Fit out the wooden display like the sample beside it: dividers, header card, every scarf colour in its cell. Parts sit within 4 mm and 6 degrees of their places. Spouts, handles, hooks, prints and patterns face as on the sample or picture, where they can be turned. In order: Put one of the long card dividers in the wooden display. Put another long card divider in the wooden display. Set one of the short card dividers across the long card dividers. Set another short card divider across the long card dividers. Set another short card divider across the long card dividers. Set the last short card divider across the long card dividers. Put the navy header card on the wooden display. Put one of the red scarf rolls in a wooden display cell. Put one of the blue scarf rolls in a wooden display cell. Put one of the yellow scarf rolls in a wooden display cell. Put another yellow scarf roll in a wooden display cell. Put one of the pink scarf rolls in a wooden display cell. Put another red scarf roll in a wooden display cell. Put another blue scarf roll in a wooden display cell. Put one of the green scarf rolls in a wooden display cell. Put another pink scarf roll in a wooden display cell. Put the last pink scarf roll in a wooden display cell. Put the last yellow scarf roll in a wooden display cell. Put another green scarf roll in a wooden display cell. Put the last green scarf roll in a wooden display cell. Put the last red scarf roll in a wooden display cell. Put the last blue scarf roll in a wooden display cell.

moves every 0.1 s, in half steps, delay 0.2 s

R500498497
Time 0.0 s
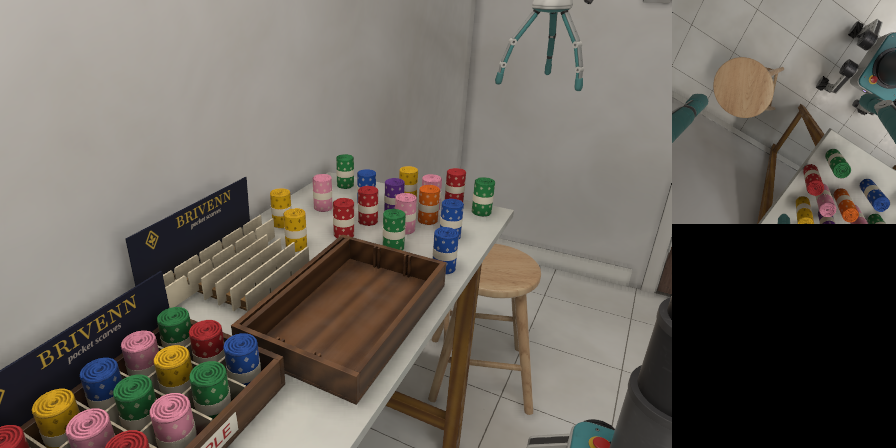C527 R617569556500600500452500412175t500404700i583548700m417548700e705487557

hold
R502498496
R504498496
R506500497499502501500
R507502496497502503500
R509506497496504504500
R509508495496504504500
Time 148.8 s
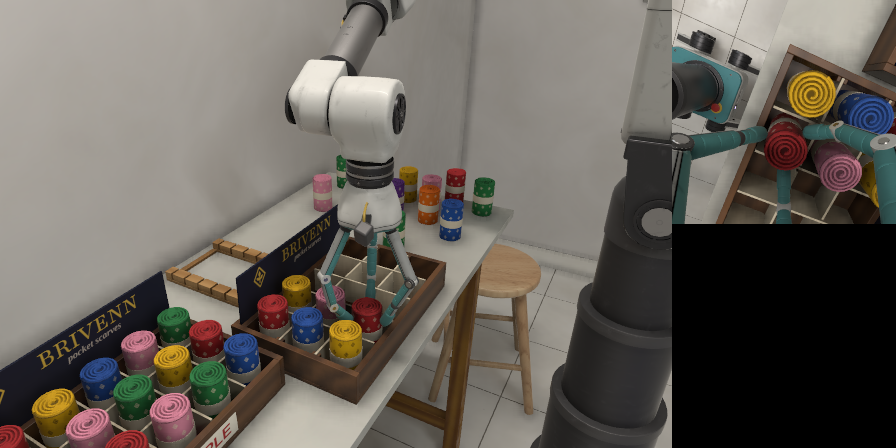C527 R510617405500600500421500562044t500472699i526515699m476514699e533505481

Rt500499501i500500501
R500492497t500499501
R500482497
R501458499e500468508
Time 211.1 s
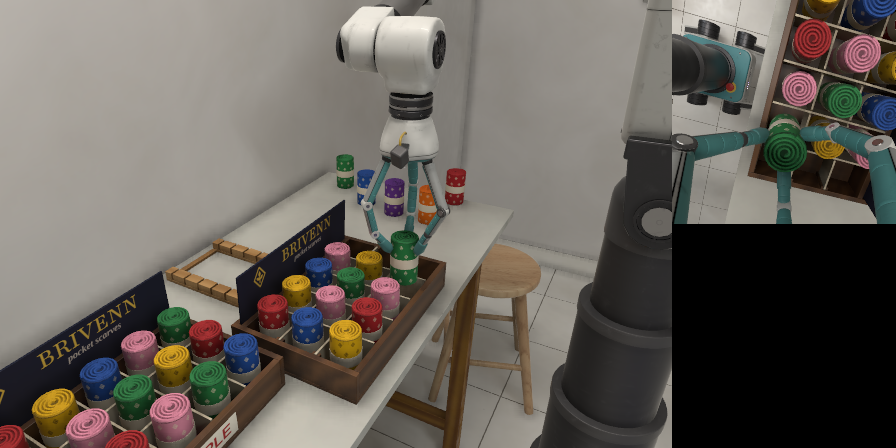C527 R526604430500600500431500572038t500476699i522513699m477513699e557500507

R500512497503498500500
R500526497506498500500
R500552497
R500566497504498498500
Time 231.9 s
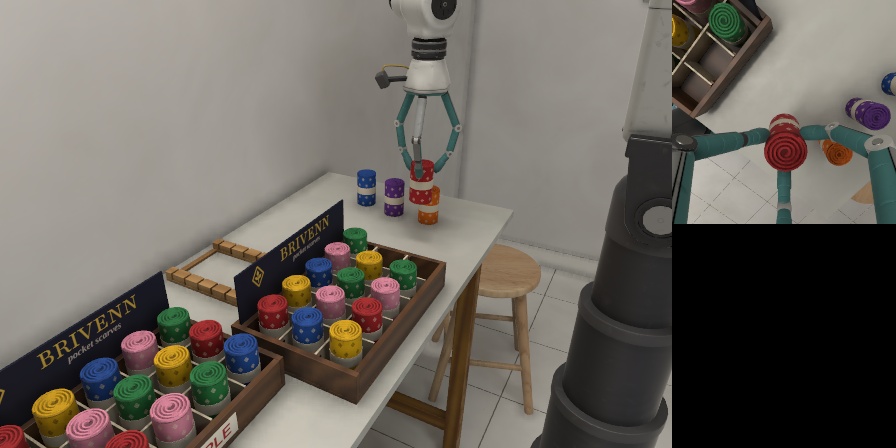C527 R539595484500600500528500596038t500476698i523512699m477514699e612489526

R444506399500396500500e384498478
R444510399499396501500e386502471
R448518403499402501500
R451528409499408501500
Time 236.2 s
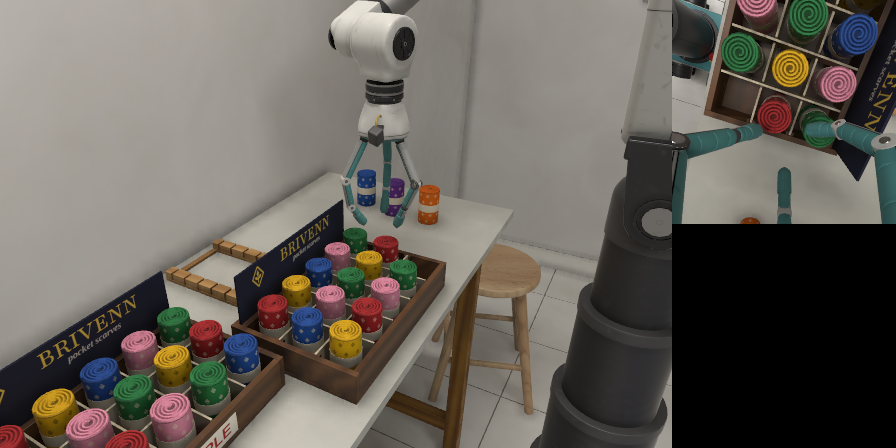C527 R518604460500600501428499570053t500467699i529516700m472517699e572493516

R494496642500542500500
R500498642500542500500
R501498640501542499500e563498517
R503500639501540499500e551500512
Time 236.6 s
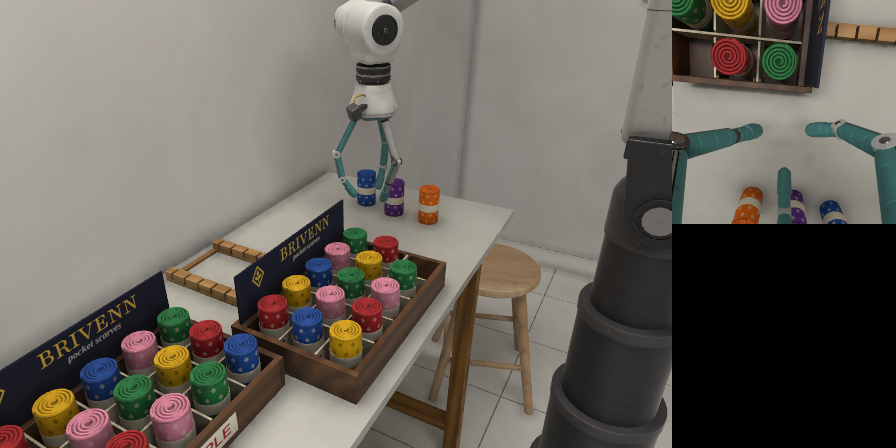C527 R516603483500600500447500585053t500467699i529516700m472517699e585492522

R500500639503540500500e539502508
R501504637501540501500
R502506633501540501500
R504512626500538500500
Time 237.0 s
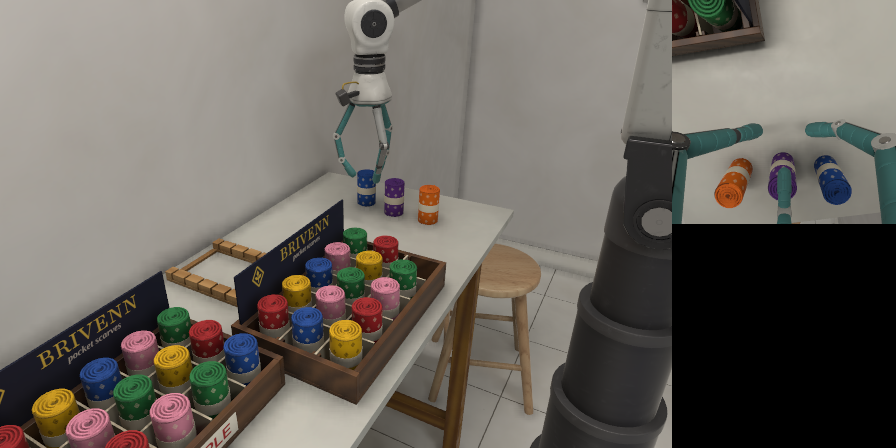C527 R516603507501600500468500595053t500467699i529516700m472517699e594492524

R503518617500534500500
R501526596500528500500
R501530564503520500500
R500524533
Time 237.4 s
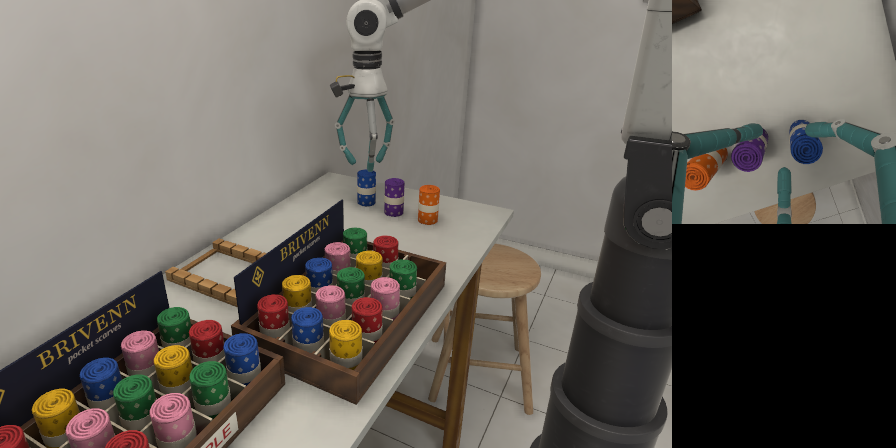C527 R517606528501600499490501599053t500467699i529516700m472517699e597495524

R500512511
hold
hold
hold
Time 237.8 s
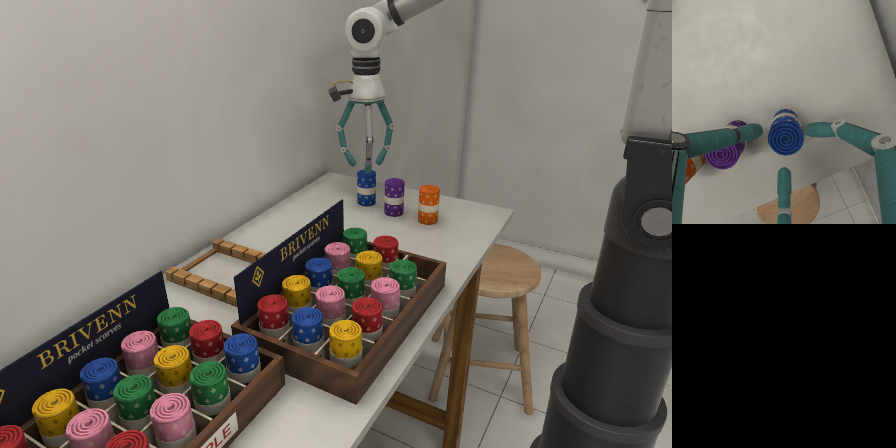C527 R517610535501600500496500600053t500467699i529516700m472517699e596498524

hold
R500504494500502500500
R501514496499504501500
R501528496
R501538496500504500500
R501536496
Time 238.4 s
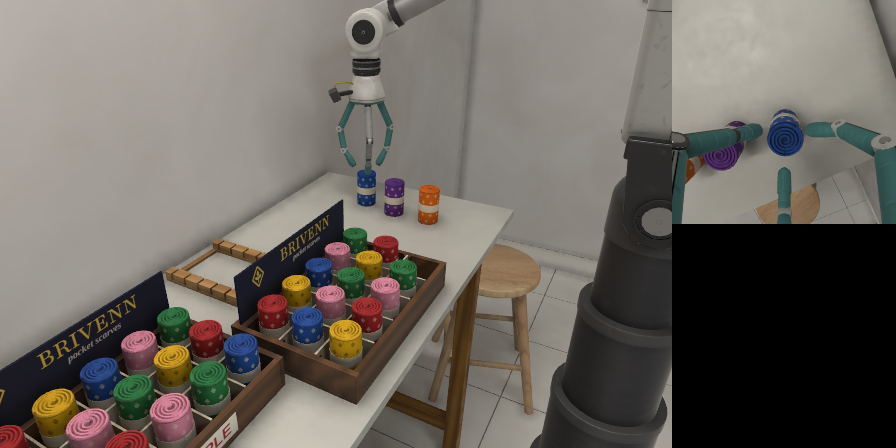C527 R517611535501600500497500600053t500467699i529516700m472517699e596498524

R501528496
R501516496
hold
hold
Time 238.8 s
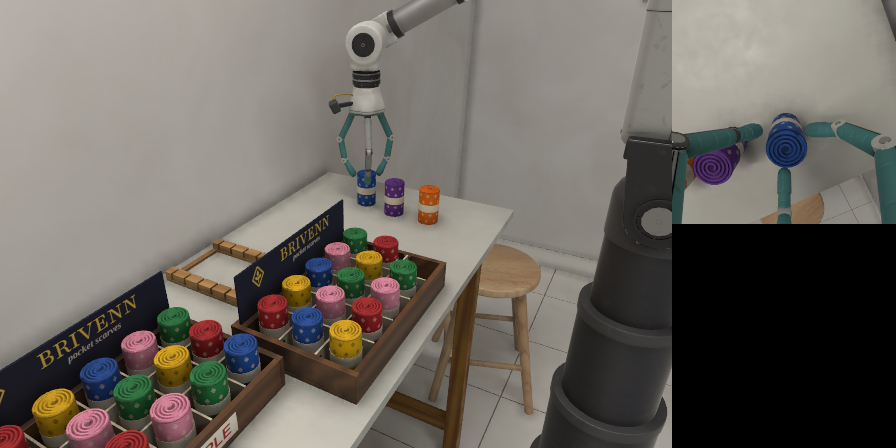C527 R517617535501600500499500600053t500467699i529516700m472517699e594501523

hold
Rt500503500i497499500m502498500
Rt500505500i495498500m504497500
Rt500505500i495497500
Rt500505500i495497500m504498500
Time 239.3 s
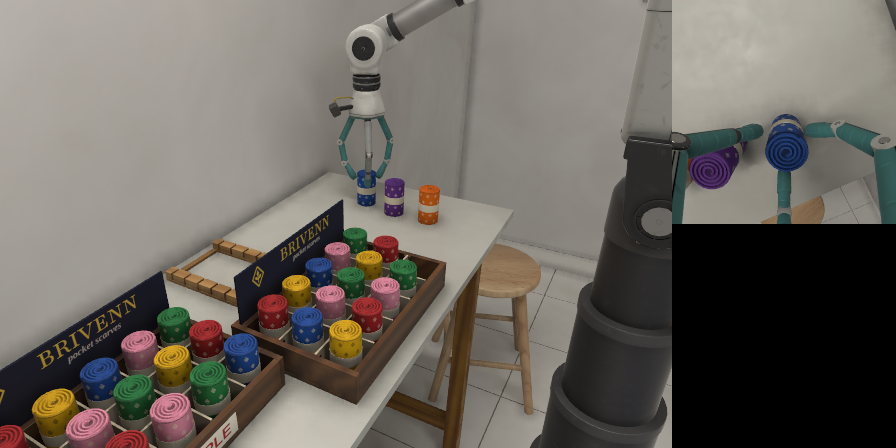C527 R517618535501600500499500600052t500468699i528516700m472517699e594502523

Rt500505500i495497500m504498500
Rt500505500i499500500m501500500
Rt500501500i497499499m502499500
Rt500505498i490495497m509495497
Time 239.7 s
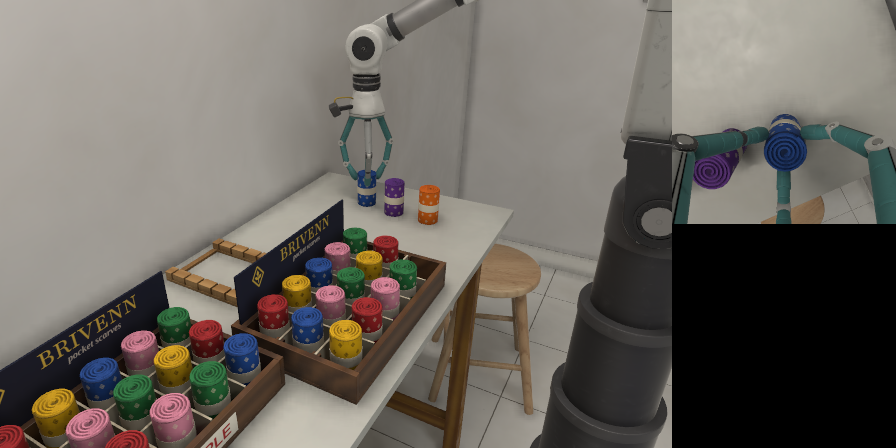C527 R517618535501600500499500600041t500475700i524513700m475514700e594502523

Rt500510497i483490495m516491495
Rt500513496i480489494m520489494
Rm519490494
R500484497
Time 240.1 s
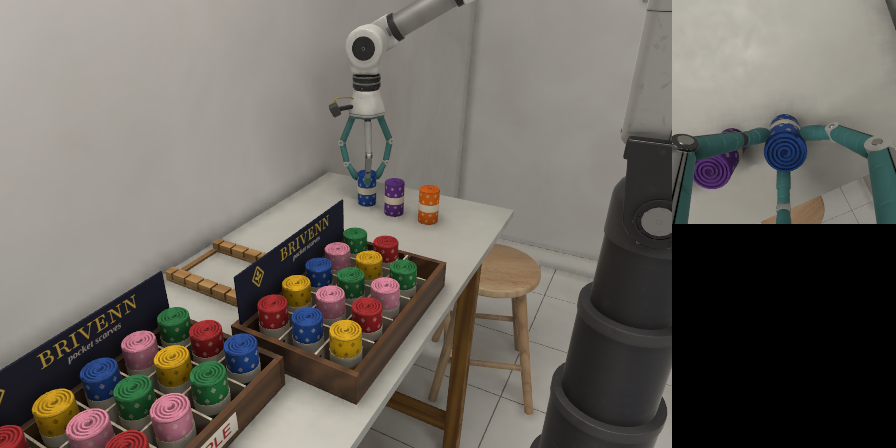C527 R517618535501600500499500600038t500476699i522512700m476513699e594502523

R501470496e506486503
R501440490501498501500e516468506
R505416480500496500500e526456507
R509398454500488500500e536448508
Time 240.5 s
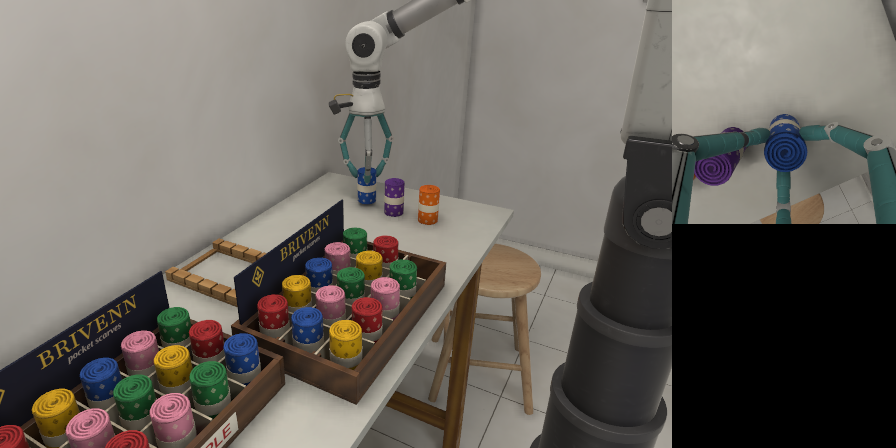C527 R517616535500600500499500600038t500477699i522512700m476513699e594501523

R514396429500482500500
R517410402500474500500
R521426386499470499500
R523446375499466499500
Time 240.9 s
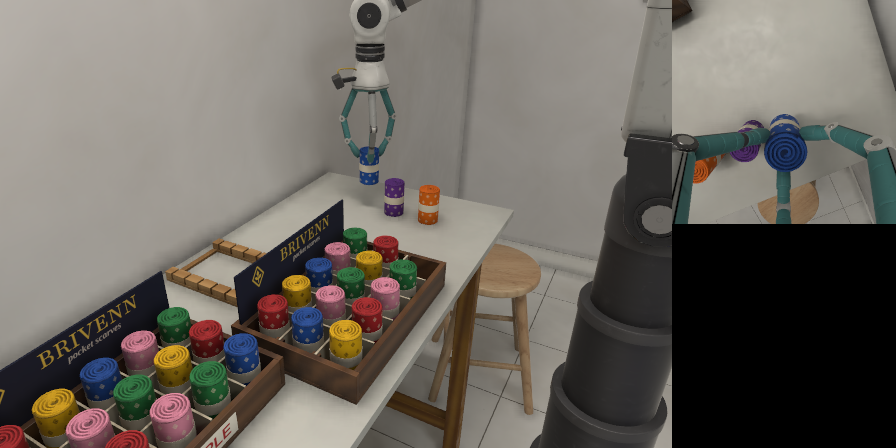C527 R518601527500600500492500600038t500477699i522512700m476513699e599493525

R524462367499464499500
R524476362499464499500
R526484360499462499500e486488498
R526490360499462499500
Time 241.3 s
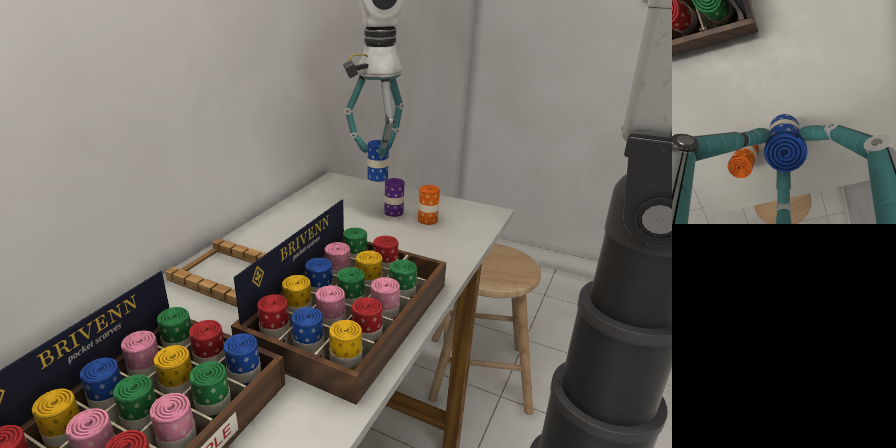C527 R521592510500600500475500597038t500477699i522512700m476513699e603488525

R526494360500462500500
R526496360500464500500
R526498360500462500500
R527498362499462499500i480490494m519491495
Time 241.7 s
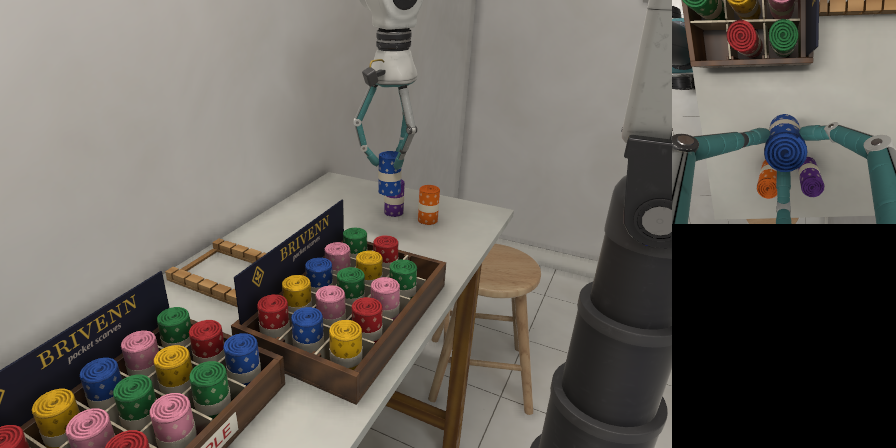C527 R525591487500600500455500589038t500477699i522512700m476513699e599486525

R527500362499462499500e426500480
R527508364499464499500e418504476
R525522373499466499500e412512471
R523544393499472499500
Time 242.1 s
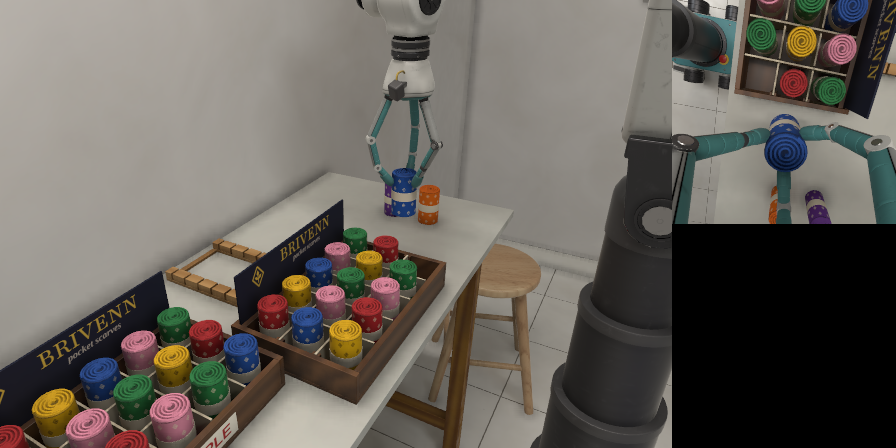C527 R530591465500600500437500577038t500477699i522513700m476514699e588486522

R518562419500478500500
R512562449
R506550473499494501500
R504528490i480491494m520491494
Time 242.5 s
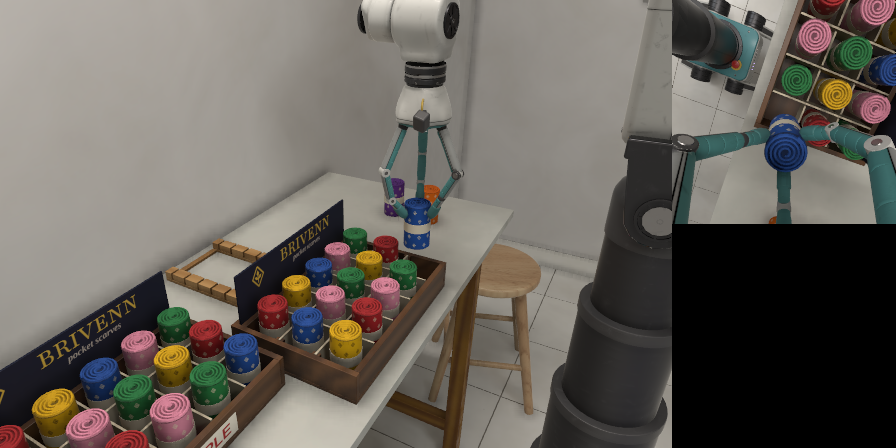C527 R534598445501600500423500564038t500477699i522513700m476514699e573489517

hold
hold
hold
hold
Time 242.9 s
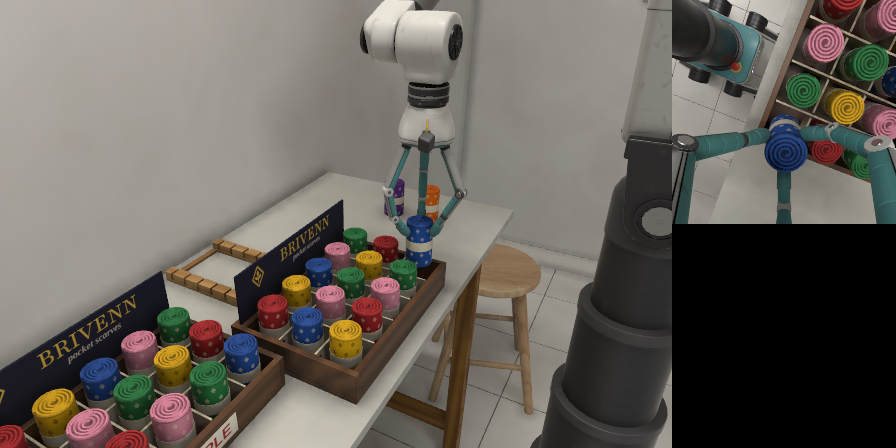C527 R534604443500600500422500563038t500477699i522513700m476514699e570494515

R498512496501500501500
R498528496
R500552494503500500500
R500566497503500500500
R501562496
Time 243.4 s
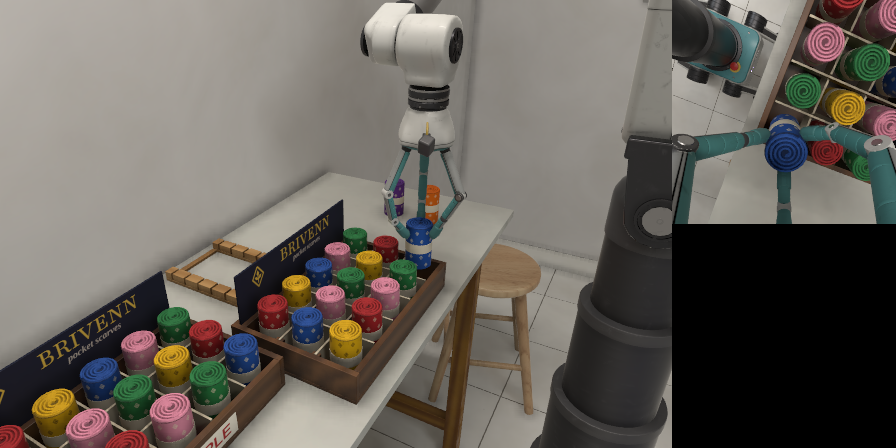C527 R534605443500600500422500563038t500477699i522513700m476514699e569495515

R500548497
R501526496
R500512497
hold
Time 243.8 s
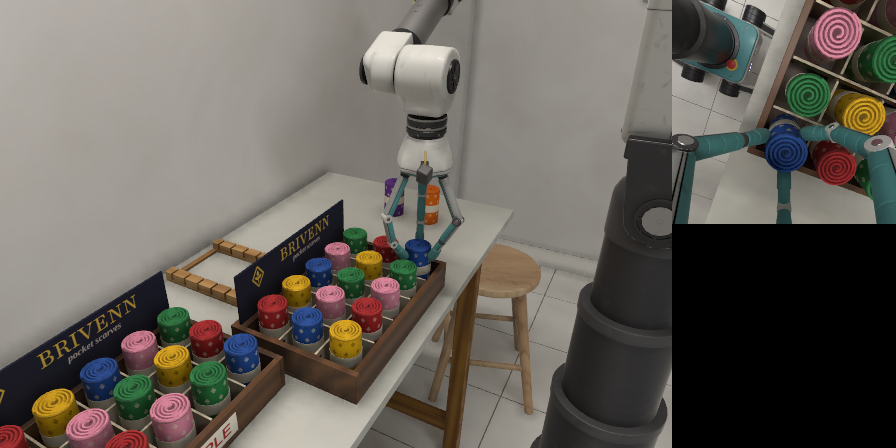C527 R534615443500600501422499563038t500477699i522513700m476514699e567502513

hold
Rt500508498i485493496m515494496
Rt500503500i495498499m505498499
Rt500499500i501500500m499500500
Rt500499500i501501500m499501500
Rt500498500i501501500m499501500
Rt500498500i502501500m498501500
Rt500494500i505503500m496503500
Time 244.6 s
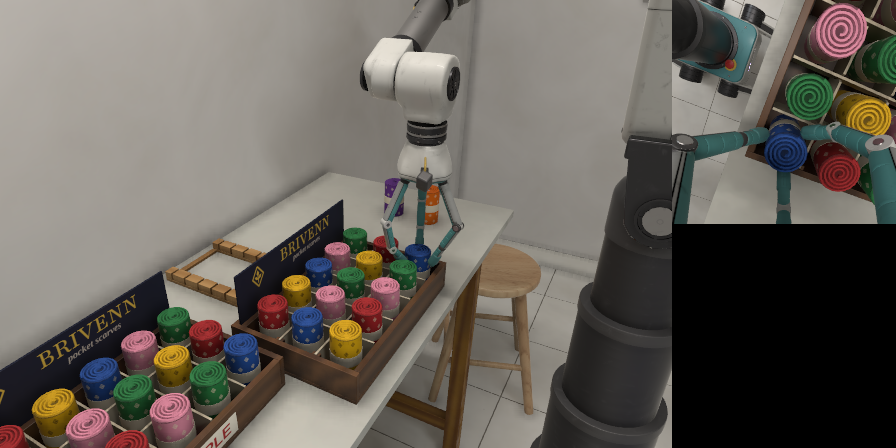C527 R534617443500600501422499563041t500475699i524514700m475514700e567503513

Rt500493500
Rm499501500
hold
R501496499
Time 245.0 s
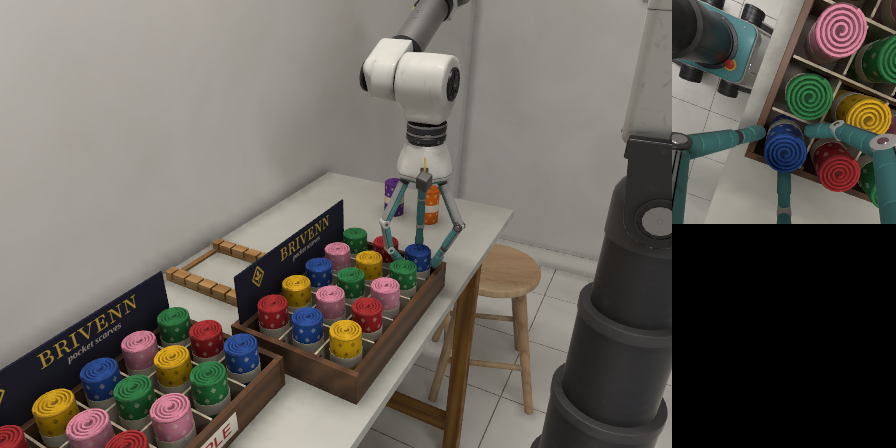C527 R534617443500600501422499563052t500469699i528516700m471517700e567503513

R501488499
R501474499e506480505
R500446497e507464507
R497420494e510450509
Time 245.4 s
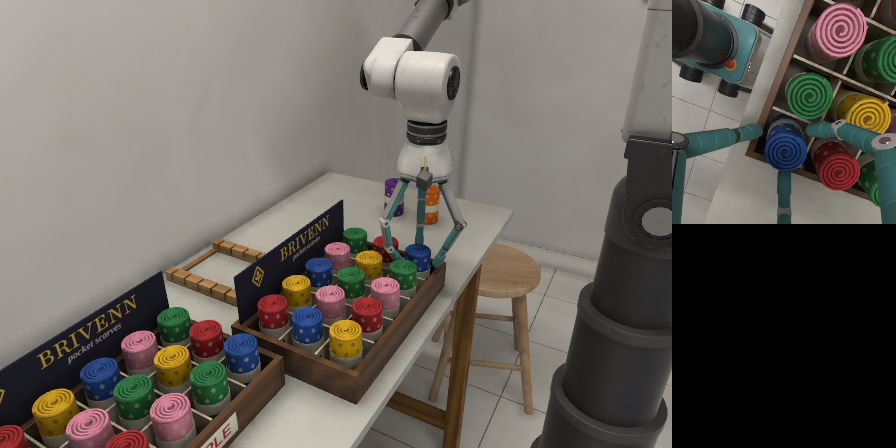C527 R534616443500600501422499563054t500467699i529517700m471517700e567502513

R488396492500496500500e509434508
R475390488500492500500
R454410479499484499500
R438440473499480499500
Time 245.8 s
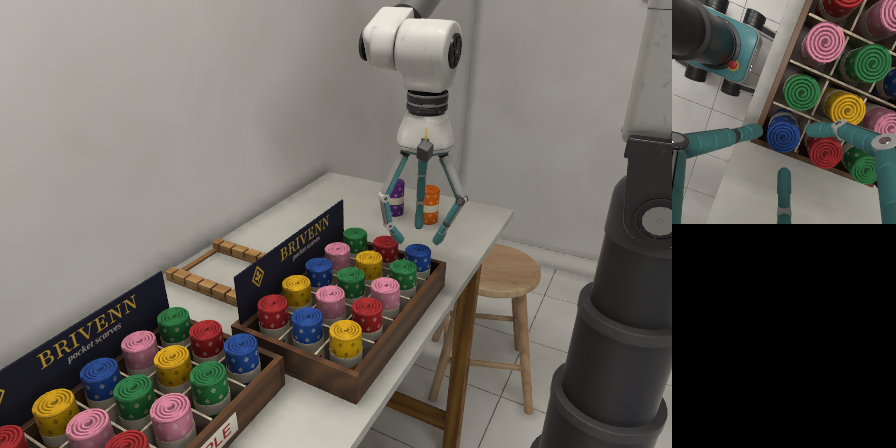C527 R533604443499600501422499562054t500467699i529517700m471517700e568495514

R438470473499480499500
R451488479499484499500
R474496487
R490500493500496500500
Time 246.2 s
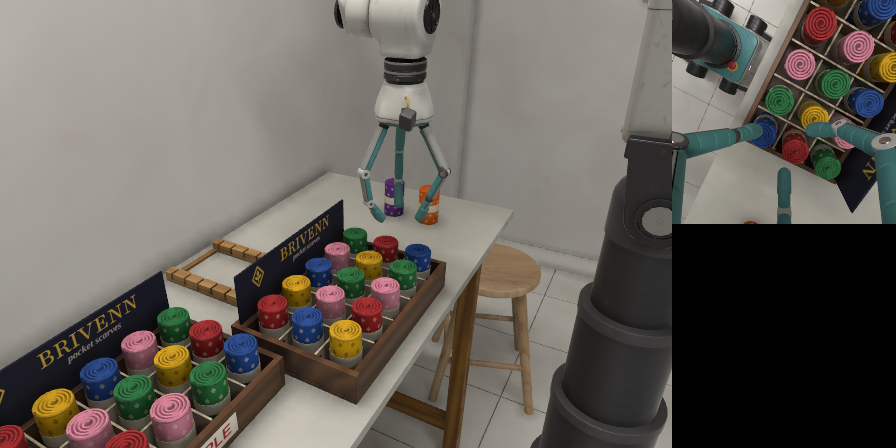C527 R525594439500600500417500555054t500467699i529517700m471517700e563488512

hold
hold
hold
R501488496t500494501i505503500m495503500
R501478499t500488501i510505500m490505500
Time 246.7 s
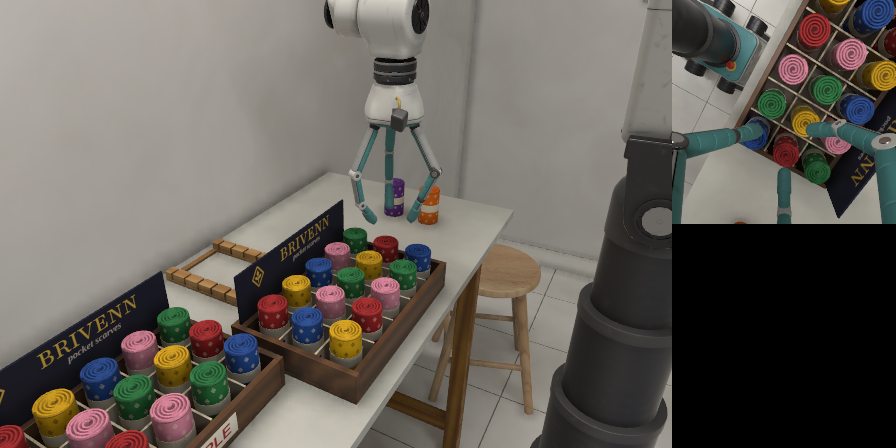C527 R521594438500600500414500552054t500467699i529517700m471517700e561488510

R500458497t500484500i513508499m486508500
R501444499t500484500i514508500m485508500
R500430497t500485500i514508500m486508500
R501426496
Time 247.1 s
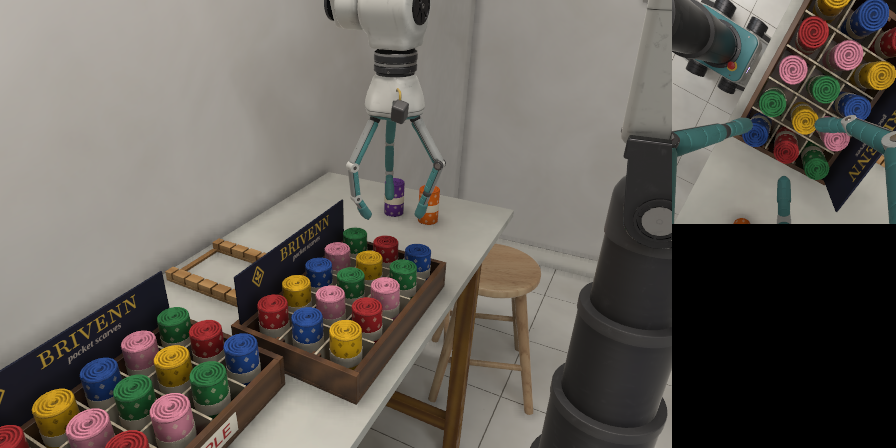C527 R521591438500600500414500552076t500455700i538522700m462522700e561487510

R501426496
R500430497
R500442497e514462502
R500456497e511472502
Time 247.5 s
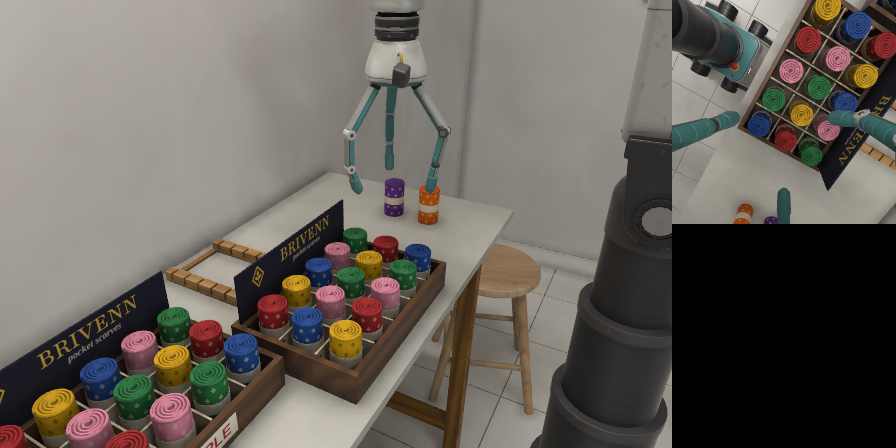C527 R521580438500600500414500552107t500440700i552530700m448530700e563481511

R501474496
hold
hold
hold
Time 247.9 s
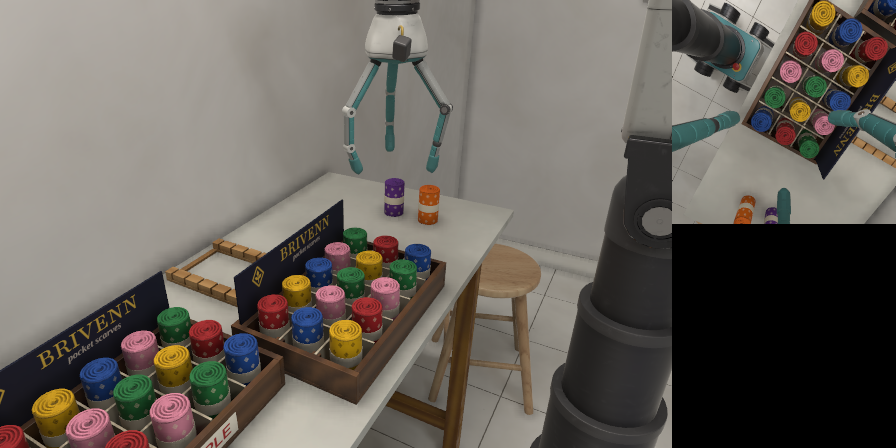C527 R521571438500600500414500552107t500440700i552530700m448530700e565476511

hold
hold
hold
hold
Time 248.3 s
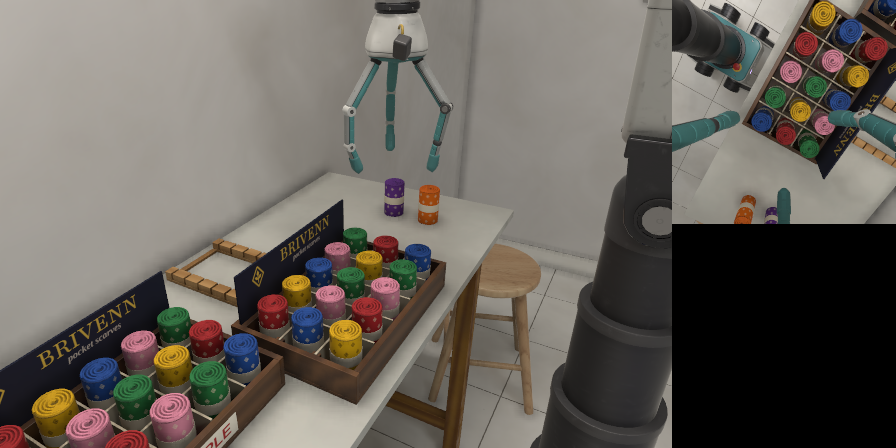C527 R521571438500600500414500552107t500440700i552530700m448530700e565475511

hold
hold
hold
hold
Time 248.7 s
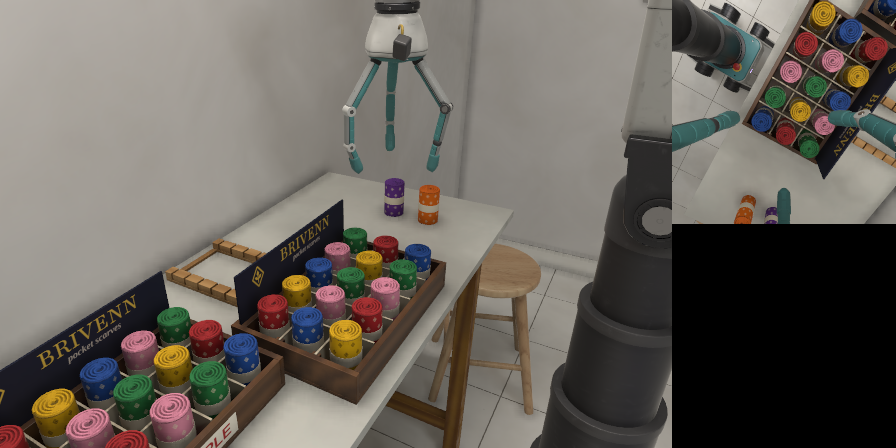C527 R521571438500600500414500552107t500440700i552530700m448530700e565475511

done
